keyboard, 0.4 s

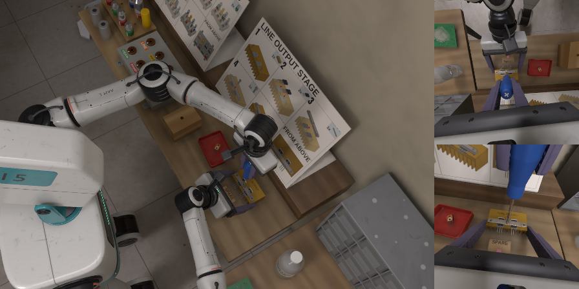R 132 1386 470, 61 71 36, 51 0 -86, 112. L 141 1229 476, -1 100 0, -58 -1 81, 27. Base. Camera 1415, 4 91 41, 100 -4 0

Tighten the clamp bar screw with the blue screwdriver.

R> x10 L> q52 x27
